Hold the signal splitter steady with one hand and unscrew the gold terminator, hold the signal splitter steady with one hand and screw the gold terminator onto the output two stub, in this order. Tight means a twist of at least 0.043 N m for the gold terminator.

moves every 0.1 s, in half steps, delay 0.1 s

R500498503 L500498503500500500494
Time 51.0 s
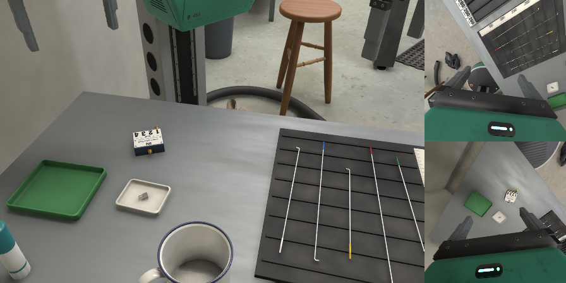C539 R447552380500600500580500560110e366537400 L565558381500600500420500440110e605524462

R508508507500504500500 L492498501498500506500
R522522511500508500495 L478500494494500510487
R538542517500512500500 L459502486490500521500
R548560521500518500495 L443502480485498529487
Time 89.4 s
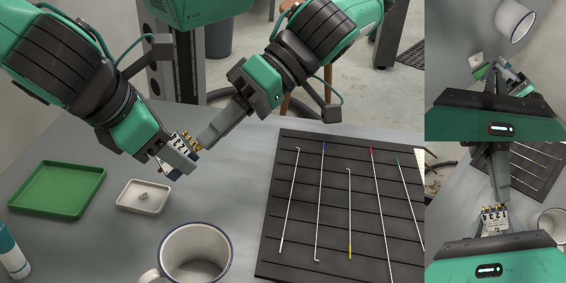C539 R485584350551582526545500411054e383515387 L492578348427557463492439421005e577563448

L500496506577440540500
L499498504578438541500
L500496503579438540500
L500496503581438541500
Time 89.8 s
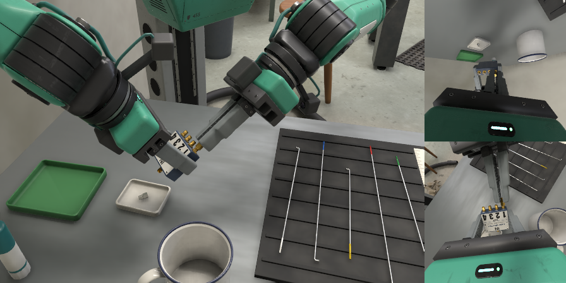C539 R485584350551582526545500411054e383515387 L492577348427557463543496410005e578562448

L500496503579438540500
L500496503579438540500
L500496503579438540500
L500498503577440540500e496502499
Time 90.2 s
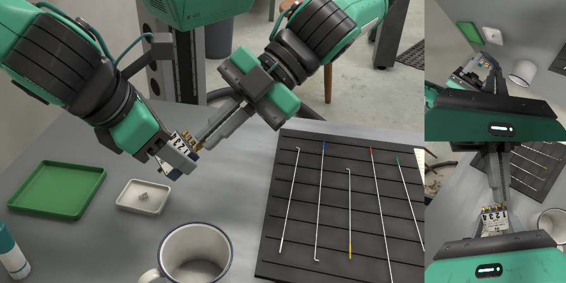C539 R485584350551582526545500411054e383515387 L492577348427557463568557453005e579560448

L502498504578438541500
L502498504579438540500
L500496503578440538500
L500496503578440538500
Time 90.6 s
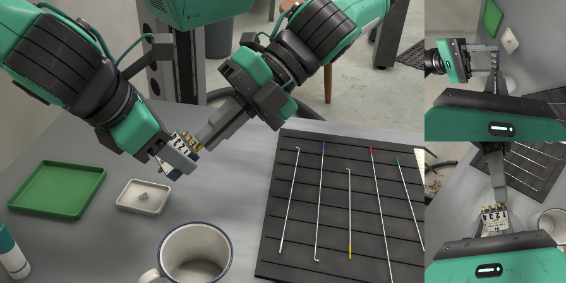C539 R485584350551582526545500411054e383515387 L492577348427557463551582525005e580559448

L500496503579438540500
L502498504581438541500
L502498504579438540500
L500498503579438540500
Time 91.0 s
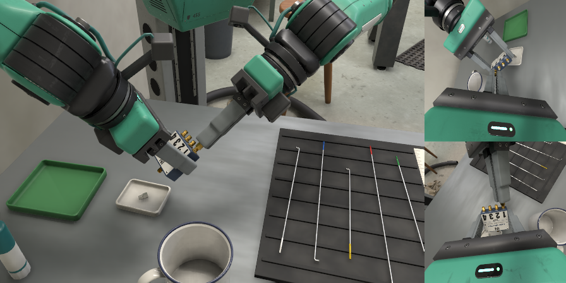C539 R485584350551582526545500411054e383515387 L492578348427557463503558582005e581557448

L500496503581438541500
L500496503579440540500e496496499
L500496503579438540500
L500498503575440539500
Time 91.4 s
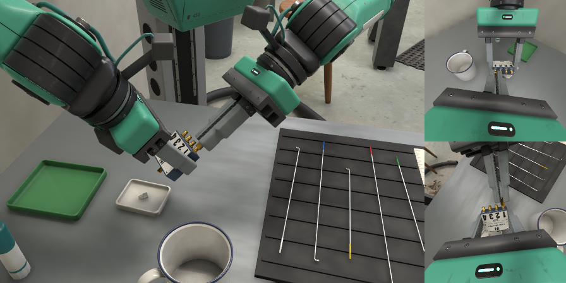C539 R485584350551582526545500411054e383515387 L492577348427557463458505591005e581555448

L502498504555458529500
L502498504535474517513
L500496503516488509500
hold
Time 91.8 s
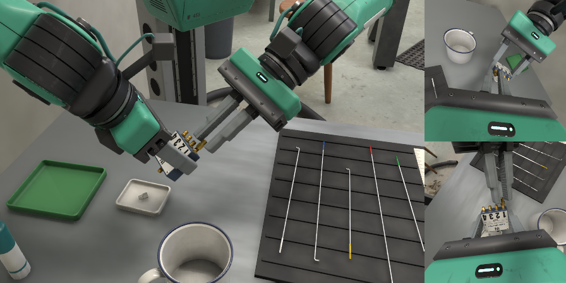C539 R485584350551582526545500411054e383515387 L493577348427557463438465570018e582553448

L499498504500500500500
hold
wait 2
L500498503465526483500
L500498503431552467500
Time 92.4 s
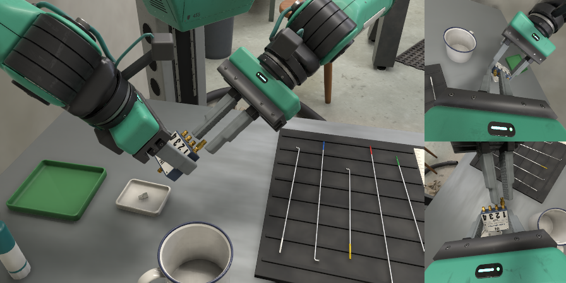C539 R485584350551582526545500411054e383515387 L492577348427557463439468572018e582553448

L500498503418562461500
L502498504416564459500
L502496504418564458500
L500496503418562458500
